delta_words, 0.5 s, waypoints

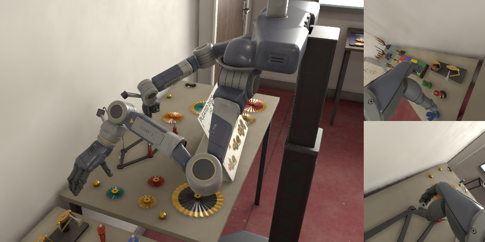R -154 850 1472, 0 100 0, 0 0 100, 9, tips 16 33 124, 24 57 125, 7 58 125, -10 43 56, -22 42 51. L -272 715 866, 0 100 0, 83 0 56, 96, tips 15 12 123, 21 -106 124, 4 -106 125, -13 -107 122, -28 -104 102. Base. Camera 1735, 0 50 86, 100 0 0

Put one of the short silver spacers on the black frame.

R near 3 tipaway 0 close 9t500510497i499495498m500494497r500500501l501500501 L away 1 B500500500
